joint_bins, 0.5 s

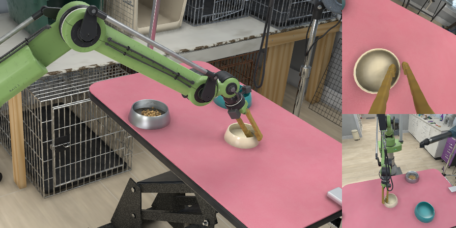R joints 11 56 121 -6 56 -37, 1074 -227 36, 51 -19 -84, 34 -85 40, 19. Torso joints 295. Camera -240 -1421 1071, 54 69 -49, 81 -58 8

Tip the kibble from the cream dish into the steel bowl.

129 122 128 132 128 127 170 128
